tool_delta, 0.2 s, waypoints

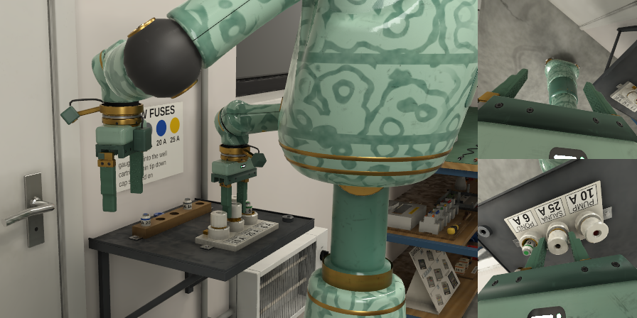R -6 409 1432, 0 100 1, -61 1 -79, 43. L -188 273 1040, 0 100 0, 20 0 98, 110. Base. Camera 1369, 0 20 98, 100 -1 0

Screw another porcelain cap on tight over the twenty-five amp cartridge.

R500499500499500439500 L501500500 B500500500
